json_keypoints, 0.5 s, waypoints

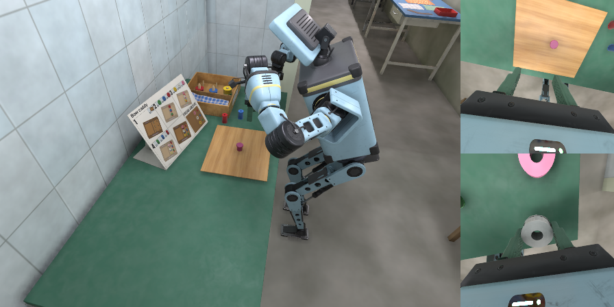R 320 -339 62, -1 2 -100, -1 -100 -2, 54. L 382 286 283, 0 1 -100, 1 -100 -1, 65. Base. Camera 282 1204 912, 14 -72 -68, -97 -22 3
{"right": {"points": [320.3, -340.6, 182.1, 319.9, -301.6, 62.7, 319.3, -376.0, 61.6]}, "left": {"points": [381.4, 284.7, 403.3, 382.4, 243.3, 283.0, 381.5, 327.9, 283.6]}, "base": [0.0, 0.0, 0.000]}

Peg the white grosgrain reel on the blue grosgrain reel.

{"right": {"points": [356.1, -334.6, 234.8, 355.5, -297.7, 115.3, 354.9, -367.9, 114.3]}, "left": {"points": [381.4, 284.8, 403.3, 382.4, 243.3, 283.0, 381.4, 327.9, 283.6]}}
